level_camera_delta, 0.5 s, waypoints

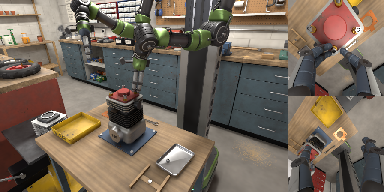R -282 164 833, 0 100 0, -28 0 96, 126, tips 0 -75 146, 12 74 147, -12 74 147. L -49 292 692, -20 98 -2, -10 0 99, 19, tips 0 19 145, 12 -18 146, -12 -17 147. Base. Camera 549, -2 44 90, 100 4 0

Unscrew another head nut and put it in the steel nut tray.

R500500500500500500500i500500500m500500500 L502500498500538504491t500495500i500504500m500505500 B500500500
